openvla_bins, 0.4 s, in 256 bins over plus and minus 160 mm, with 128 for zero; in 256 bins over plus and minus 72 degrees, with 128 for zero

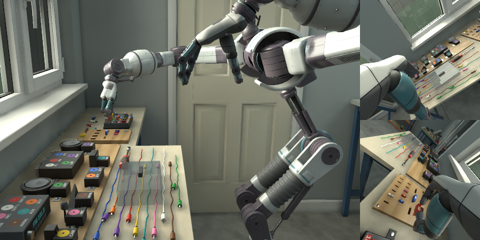R -348 -16 1666, -15 96 23, -5 22 -97, 10, tips 24 36 133, 26 78 136, 9 55 85. L 85 -114 921, 0 97 25, 100 0 -1, 119, tips 22 14 152, 30 -130 154, 6 -130 154. Base. Camera 487, 0 -97 -25

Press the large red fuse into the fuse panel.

138 109 184 128 128 128 0 128 130 127 129 125 127 128 128 127 128 128 128 128 128 128 255 128 128 128 128 128 128 128 128 128 128 128 128
